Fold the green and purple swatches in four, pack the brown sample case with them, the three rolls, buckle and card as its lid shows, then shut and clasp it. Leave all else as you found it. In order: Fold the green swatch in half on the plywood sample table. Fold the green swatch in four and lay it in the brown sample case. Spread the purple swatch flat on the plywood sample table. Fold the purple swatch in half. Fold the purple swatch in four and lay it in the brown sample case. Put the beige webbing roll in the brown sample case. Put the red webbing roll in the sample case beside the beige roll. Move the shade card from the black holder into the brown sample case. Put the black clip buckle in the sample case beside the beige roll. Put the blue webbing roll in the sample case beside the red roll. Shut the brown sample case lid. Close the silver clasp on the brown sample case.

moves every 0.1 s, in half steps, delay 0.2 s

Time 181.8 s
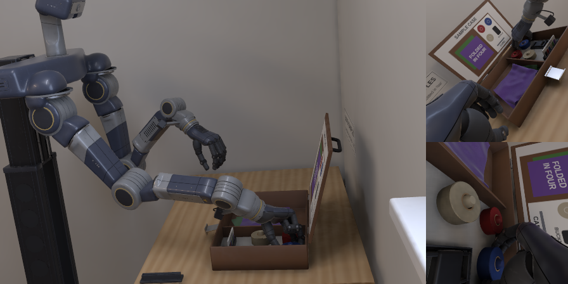C515 R537663586540586470568494573049t514512624i524576626m506576625r489543556l478541551e433622617 L487632684513599490422517560021t515471624i521435625m504436625r488435621l473433609e413640731

Rt501500500i501500500m500499500
Rt500499500i500502500m500501500
Rt500498500i500503500m500503500
Rt500497500i499504500m500504500
Rt500497500i500504500m500504500
hold
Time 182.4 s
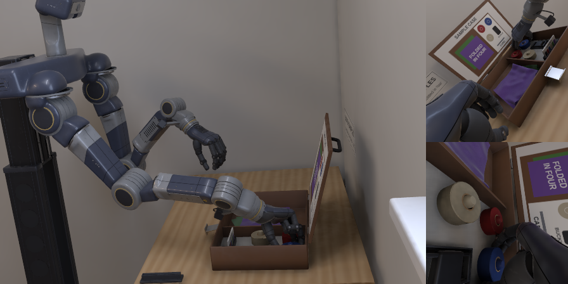C515 R537664586540586470568494573055t514509624i524578626m506578625r489543556l478541551e433622617 L487632684513599490422517560021t515471624i521435625m504436625r488435621l473433609e413640731

Rt500501500
R500482500i500502500m500502500r500500501l500500501
R500458500
R494436501t501502500i500502500m500502500r500498503l500500503
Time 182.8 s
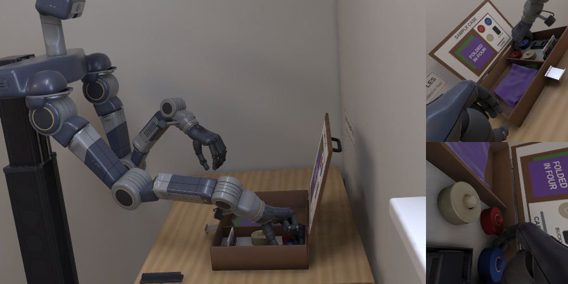C515 R537664586540586470568494573059t514507624i524581626m506581625r489543556l478541551e433622617 L487632684513599490422517560021t515471624i521435625m504436625r488435621l473433609e413640731

R484428505l500500501
R471426508r500499504l500500502
R461420509t500501500r500499504l501498503e497506512
R465436507r500499504l501499503
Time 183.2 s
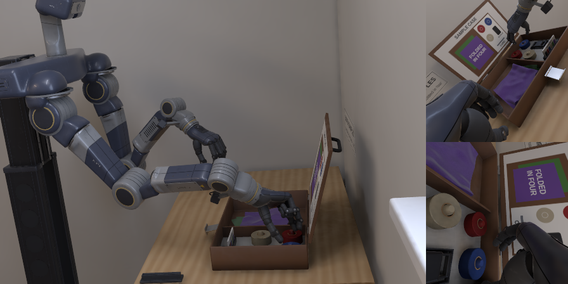C515 R535650587540586469568494573060t515509624i524583626m506583625r490541559l478541553e434622617 L487632684513599490422517560021t515471624i521435625m504436625r488435621l473433609e413640731

R482470504t500501500r500499504l500500503
Rr500500502l500500502
Rr500500502
Rl501500501
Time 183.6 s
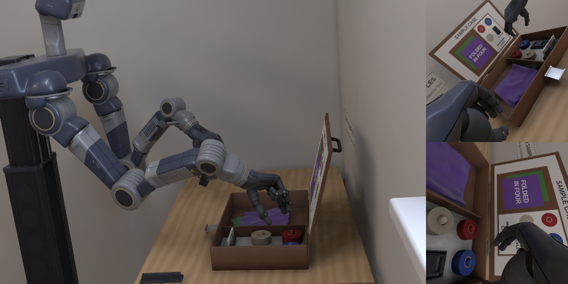C515 R529640588540586470568494573059t515510624i524583626m506583625r490540564l478540557e433623619 L487632684513599489422517560021t515471624i521435625m504436625r488435621l473433609e413641731

Rl501500501
hold
R496496500l500499501
R498494500
R498496500
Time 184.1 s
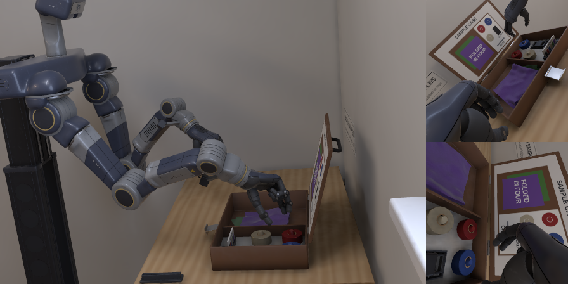C515 R529640588540586470568494573059t515510624i524583626m506583625r490540566l479540558e433623619 L487632684513599489422517560021t515471624i521435625m504436625r488435621l473433609e413641731

Rl501500501
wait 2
R496498500 B501501500
R494498496 B502503500
R491498491 B503504500
